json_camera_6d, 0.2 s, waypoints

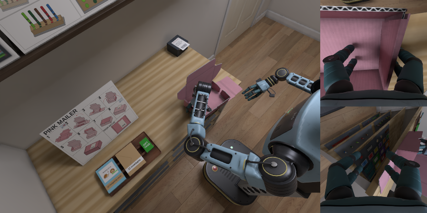R 564 -69 1091, -71 55 45, -61 -14 -78, 54, tips 19 -35 131, 19 35 131, -19 35 131, -19 -35 131. L 217 16 1033, 0 48 88, -82 51 -28, 83, tips 18 49 131, 19 -50 131, -19 -49 131, -19 49 131. Base. Camera 1774, -8 -45 -89
{"right": {"position": [0.564, -0.069, 1.091], "rotation": [0.361, 0.826, -0.432, -0.609, -0.142, -0.780], "gripper": 0.054, "thumb": [0.019, -0.035, 0.131], "index": [0.019, 0.035, 0.131], "middle": [-0.019, 0.035, 0.131], "ring": [-0.019, -0.035, 0.131]}, "left": {"position": [0.217, 0.016, 1.033], "rotation": [0.576, 0.717, -0.392, -0.817, 0.505, -0.277], "gripper": 0.083, "thumb": [0.018, 0.049, 0.131], "index": [0.019, -0.050, 0.131], "middle": [-0.019, -0.049, 0.131], "ring": [-0.019, 0.049, 0.131]}, "base": [0.000, 0.000, 0.000]}

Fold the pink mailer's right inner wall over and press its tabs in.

{"right": {"position": [0.577, -0.055, 1.136], "rotation": [0.293, 0.842, -0.453, -0.529, -0.252, -0.810], "gripper": 0.054, "thumb": [0.019, -0.035, 0.131], "index": [0.019, 0.035, 0.131], "middle": [-0.019, 0.035, 0.131], "ring": [-0.019, -0.035, 0.131]}, "left": {"position": [0.219, 0.018, 1.040], "rotation": [0.577, 0.702, -0.418, -0.817, 0.507, -0.276], "gripper": 0.083, "thumb": [0.018, 0.049, 0.130], "index": [0.019, -0.049, 0.131], "middle": [-0.019, -0.050, 0.130], "ring": [-0.019, 0.049, 0.131]}, "base": [0.000, 0.000, 0.000]}
